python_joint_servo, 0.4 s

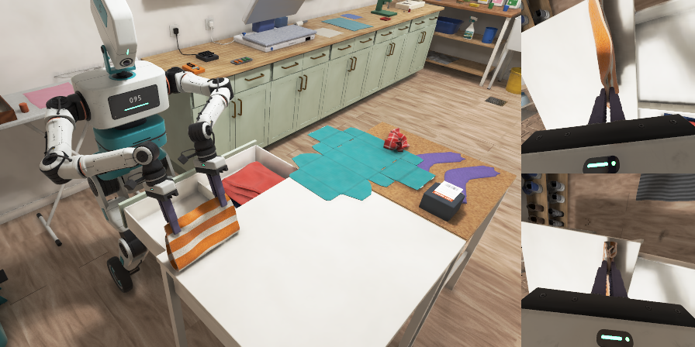R joints 79 26 -66 76 -121 89 132, 651 -165 272, 40 1 -92, -92 -2 -40, 7. L joints 100 7 -101 64 83 -74 -29, 644 28 271, 39 1 -92, -92 -3 -39, 8. Torso joints 323. Base. Camera 1423 -549 1099, -58 56 -59, 68 73 3
right.servo_j([1.380, 0.459, -1.145, 1.333, -2.110, 1.552, 2.307])
right.gripper.move(0.007)
left.servo_j([1.743, 0.123, -1.757, 1.111, 1.449, -1.289, -0.512])
left.gripper.move(0.008)
torso.move(0.323)
base.move(0.000, 0.000, 0.000)

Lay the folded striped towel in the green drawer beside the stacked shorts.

right.servo_j([1.384, 0.490, -1.134, 1.514, -2.102, 1.639, 2.429])
right.gripper.move(0.005)
left.servo_j([1.799, 0.247, -1.746, 1.366, 1.429, -1.333, -0.387])
left.gripper.move(0.004)
